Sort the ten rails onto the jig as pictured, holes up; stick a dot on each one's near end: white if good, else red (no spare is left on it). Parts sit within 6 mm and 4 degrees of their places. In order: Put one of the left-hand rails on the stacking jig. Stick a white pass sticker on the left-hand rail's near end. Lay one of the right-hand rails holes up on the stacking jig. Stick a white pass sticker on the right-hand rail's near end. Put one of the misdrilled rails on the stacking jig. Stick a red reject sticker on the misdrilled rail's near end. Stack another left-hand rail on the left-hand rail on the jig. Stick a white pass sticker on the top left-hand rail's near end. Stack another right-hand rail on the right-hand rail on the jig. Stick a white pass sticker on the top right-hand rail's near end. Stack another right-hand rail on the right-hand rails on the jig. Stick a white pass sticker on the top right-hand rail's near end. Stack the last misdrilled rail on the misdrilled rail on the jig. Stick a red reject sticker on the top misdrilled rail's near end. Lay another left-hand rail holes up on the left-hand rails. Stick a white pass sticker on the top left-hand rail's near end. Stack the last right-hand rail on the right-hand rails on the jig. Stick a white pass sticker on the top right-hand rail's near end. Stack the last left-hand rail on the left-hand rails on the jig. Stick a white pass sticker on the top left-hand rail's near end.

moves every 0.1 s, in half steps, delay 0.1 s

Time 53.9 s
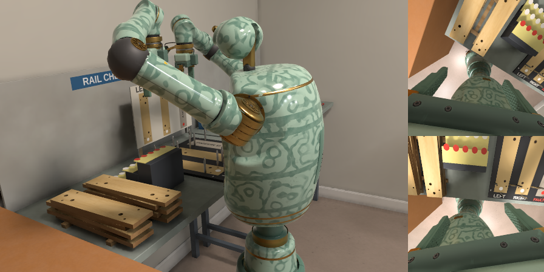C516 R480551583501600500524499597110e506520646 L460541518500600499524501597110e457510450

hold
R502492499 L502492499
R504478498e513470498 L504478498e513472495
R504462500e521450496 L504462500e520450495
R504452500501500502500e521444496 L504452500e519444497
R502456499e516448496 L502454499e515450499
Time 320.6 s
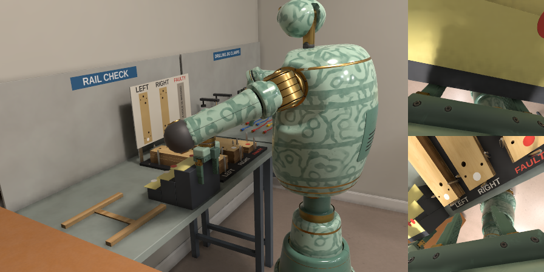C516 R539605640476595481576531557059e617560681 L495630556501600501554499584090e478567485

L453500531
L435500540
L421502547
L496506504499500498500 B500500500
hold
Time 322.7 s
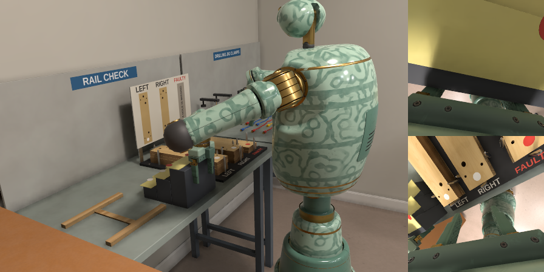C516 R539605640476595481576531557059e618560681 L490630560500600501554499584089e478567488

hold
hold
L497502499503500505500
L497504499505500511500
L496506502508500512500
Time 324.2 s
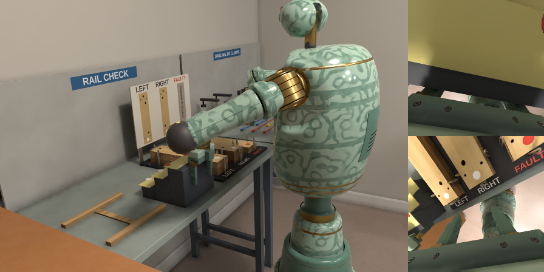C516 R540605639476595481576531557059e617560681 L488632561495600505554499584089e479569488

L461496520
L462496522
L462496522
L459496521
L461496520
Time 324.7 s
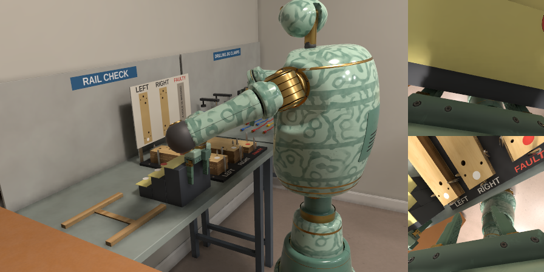C516 R540605639476595481576531557059e618560681 L485632564495600505554499584089e478569490

L461494520
L462496522
L462496522
L462494522
L461494520
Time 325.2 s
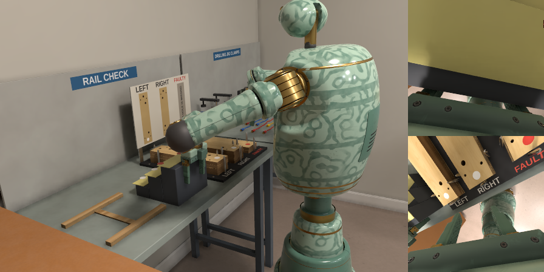C516 R540605639476595481576531557059e617560681 L481632566495600505554499584089e478569491

L461494520
L462496519
L462496519
L463496521
L462496522
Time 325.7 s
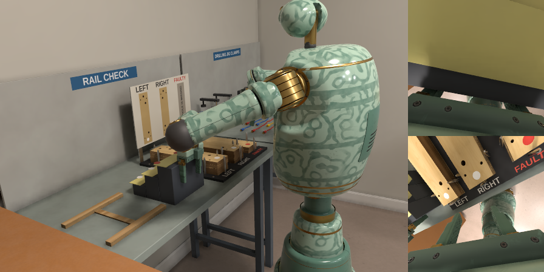C516 R540605639476595481576531557059e617560681 L478632568495600505554499584089e477569493

L461496520
L461494520
L461494520
L463496521
L463496521
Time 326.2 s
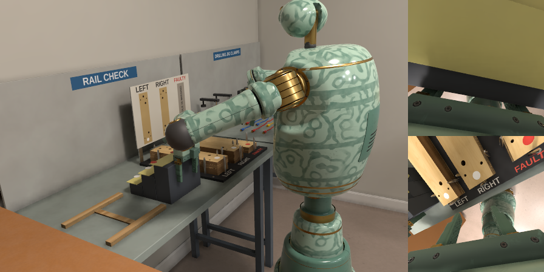C516 R540605639476595481576531557059e617560681 L474632570495600505554499584089e477569495

L463494521
L461494520
L462496519
L462496519
L463494521
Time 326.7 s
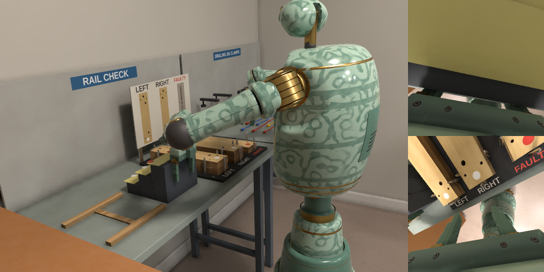C516 R540605639476595481576531557059e617560681 L471632572495600505555499584089e477569498

L463494521
L463496521
L463496521
L462494519
L462494519
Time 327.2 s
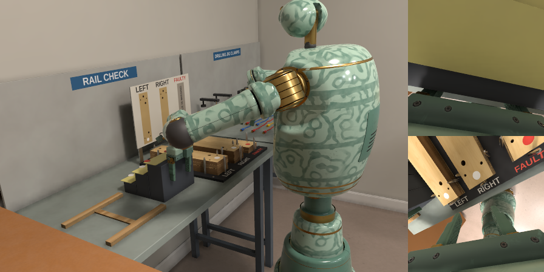C516 R540605639476595481576531557059e617560681 L467632574494600505554499584089e477569500

L463494521
L463494521
L463496521
L463496521
L464494518
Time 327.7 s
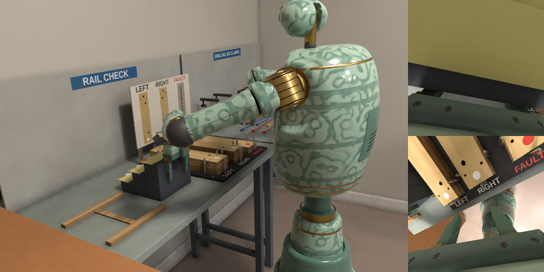C516 R540605639476595481576531557059e617560681 L464632577495600505555499584089e477569503

L470494515
hold
hold
hold
L484496508
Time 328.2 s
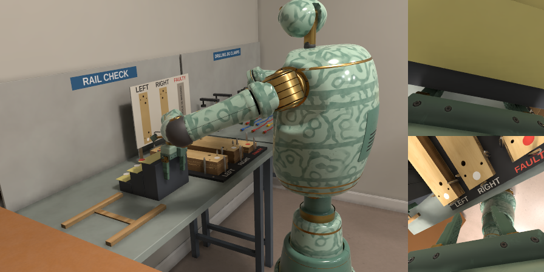C516 R540605639476595481576531557059e617560681 L461632578494600505554499584089e477569504

hold
hold
L499496498
L510496493
L528492484500500500500
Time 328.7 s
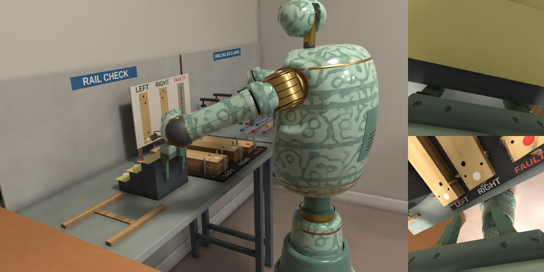C516 R539605640476595481576531557059e618560681 L461631578492599506554499584089e477569503

L543480474498500496500
L549460469498500496500
L553442467497500495500
L553428467497500495500
L551422468496500493500
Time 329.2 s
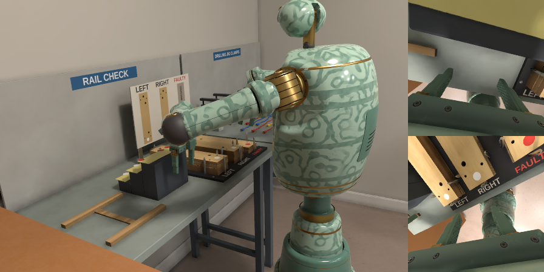C516 R539605639476595481576531557059e618560681 L473622570495600505554499584089e476564496

L546424472496500493500
L539432476495500494500
L529450481
L519466488497500495500
L511482495497500495500
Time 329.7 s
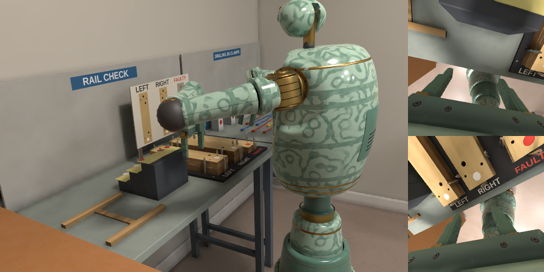C516 R539605639476595481576531557059e618560681 L483605563499600502554499584089e474552490

hold
L502500499
hold
hold
hold
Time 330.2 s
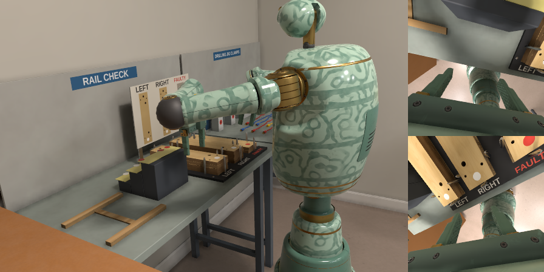C516 R539605639476595481576531557059e617560681 L484604563500600501554499584089e474551490

hold
hold
hold
hold
hold
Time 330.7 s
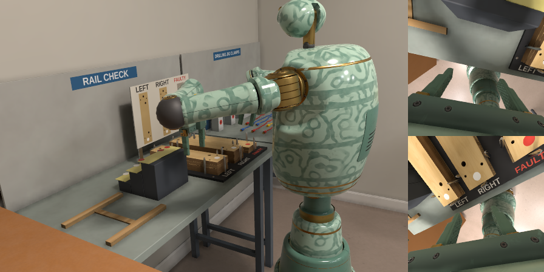C516 R539605639476595481576531557059e617560681 L484604563500600501554499584089e474551490

done
